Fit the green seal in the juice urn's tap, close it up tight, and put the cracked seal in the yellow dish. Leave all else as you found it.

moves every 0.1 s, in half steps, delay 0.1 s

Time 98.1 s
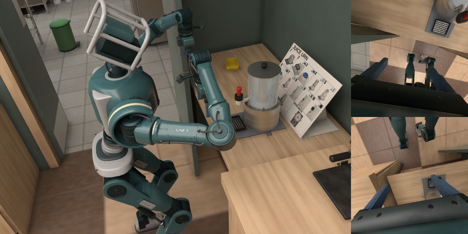C537 R505688511500600500482500598110e514667445 L494680594501600500518500402110e456659650

hold
B497502502
B489508508
B479517517
B469524525
B463529529
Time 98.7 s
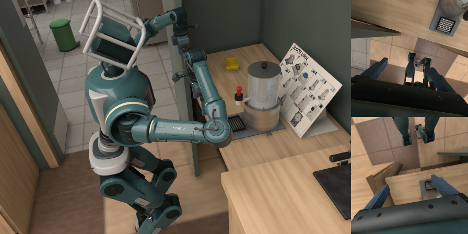C537 R500688517500600500479500598110e511667450 L486680599501600500522500402110e449659653

B459531531
B460531531
B464527528
B472521522
B481514515
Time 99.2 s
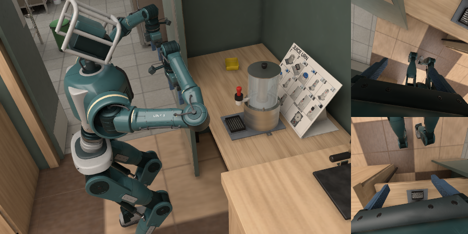C537 R475688538501600500468500595110e493667474 L452680618501600500533499405110e407659668

hold
hold
hold
hold
hold
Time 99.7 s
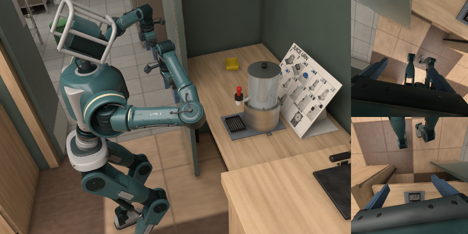C537 R473688539500600500467500594110e492667475 L450680619501600500534500406110e403659669

hold
hold
R512508497504512506460e495498476 L524504486500504496460e510484493
R526516496510524513460e490496449 L548508471500510491460e522470486
R546524494517540521460e481494426 L581514451500518485460e537456475
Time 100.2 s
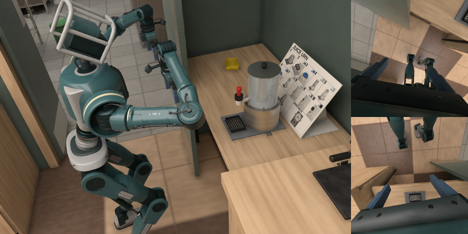C537 R476690539496600504475496597096e491667471 L454681617504600500530499405099e405656668

R558528493522550525460e473496418 L601518440500522480460e555464465
R565530496525554528466e473510424 L610518435501524478460e571484459
R568530500525556528500 L613518434501524478464e578500454
R569528502524556530500 L615520433499524478500e574506452
R570526505524556530500 L613520432499524478500e569510450
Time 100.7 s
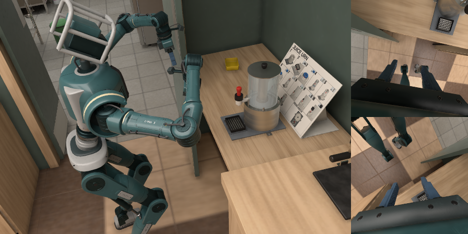C537 R490697538481594527520477595055e486669456 L479685602519598498512496401059e419651659

R573524508525556528500e484540473 L613520432499524478500e568518445
R575522509525556528500 L612520432499524478500e565526443
R578522513525558528500 L614518431499526478500
R579520514523556528500 L612518432499526478500
R580518516523556528500 L612518432499524478500
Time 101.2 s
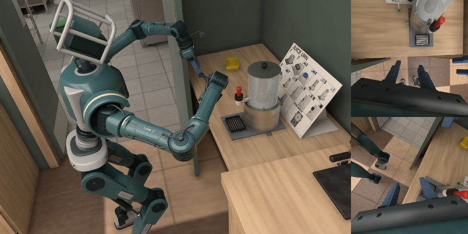C537 R510703540480579558570471565053e481678449 L508689584535593491488495401045e437656644

R581516519523556528500 L612518432499524478500
R585516520525556528500 L612518430499524478500
R586516523525556528500 L607518432499524478500e541516413
R588514524525556528500 L587516447499518482500
R585512525523554528500 L563508462499512487500
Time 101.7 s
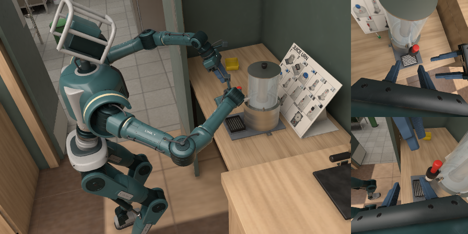C537 R535707545499558581598487511053e481686451 L538695565549585481466499406045e450661619

R569508522518544523500 L536504479500508491500
R549506518513532515500 L516502489
R526502510507518508500 L505502498
R513502506503510503500 L501500498499500497500
R504500502502504501500 L501500498
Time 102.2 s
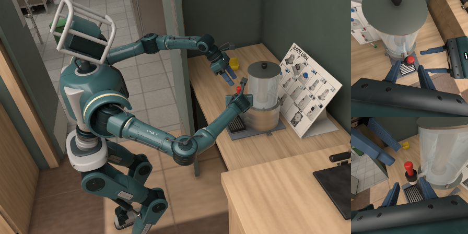C537 R547709549513550585599500485053e482689454 L542695561552583479463500407045e452663614

hold
R500500500
hold
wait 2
R501504507 L505508498
R502508514 L511516496
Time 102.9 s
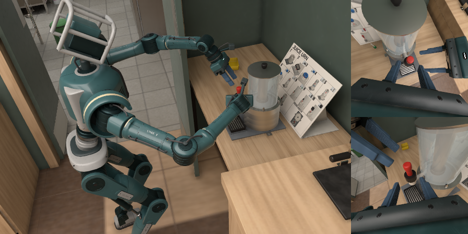C537 R547709549514550586599500484053e482689454 L543695561553582479463500407045e452663614

R503514523 L517528492
R505518528 L519534491
R506520531 L522538490
R506520531 L522538490
R505518533 L517530490
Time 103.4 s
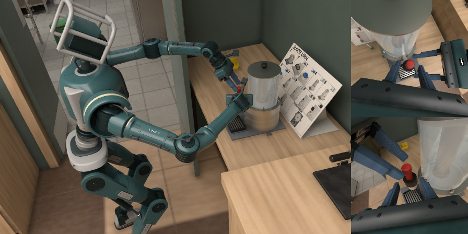C537 R548713556513550586599500485053e485691460 L548704559553582479463500407045e454668607

R505518533 L512520492
R504514526 L505510498500500500500
R503510517
hold
R501502503
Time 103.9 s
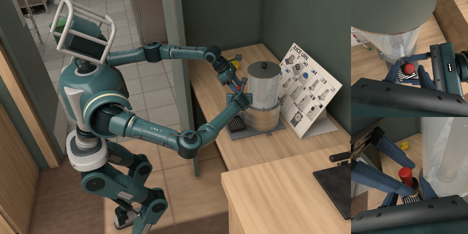C537 R549717562513550586599500485053e486692465 L550707558552582479463500407045e454669604

hold
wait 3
L503498499
hold
hold
hold
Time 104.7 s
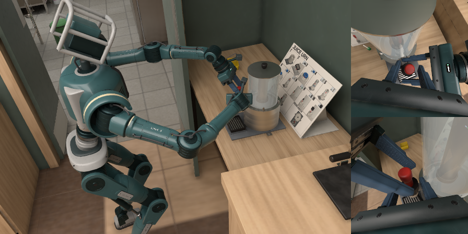C537 R549717562514550586599500485053e486693465 L550707558553582479463500407045e454669603

R500500500500500500460 L500500500500500500460
R500500500500500500460 L500500500500500500460
R500500500500500500460 L500500500500500500460
R500500500500500500460 L500500500500500500465
R500500500500500500490
R500500500500500500490
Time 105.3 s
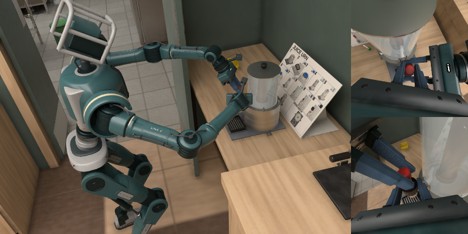C537 R549717562514550586599500484038e486692465 L550707558553582479463500407023e454669603

R500500500500500500490
L500496500
L500490500
L500474500
L498460504
L495448522
L489452545
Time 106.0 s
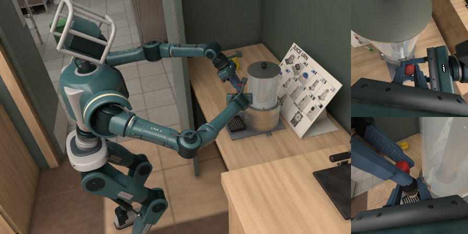C537 R549717562514550586599500484038e486692465 L550701558552582479462500407023e454665604

L481494572499498502500e487498578
L474550587499496502500e477524601
Re503492499 L475594581
L479614563500498500500
L481624548
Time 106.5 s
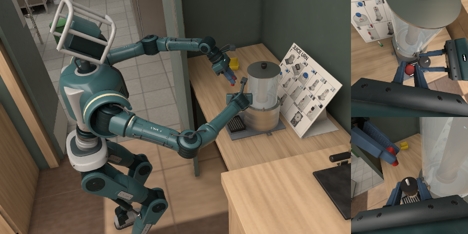C537 R549717562514550586599500485038e486692465 L545706576553583480464500407023e450669622

L482624545500498500500
L481626548500496500500
L482618549e477554527
L486604536
L494584519
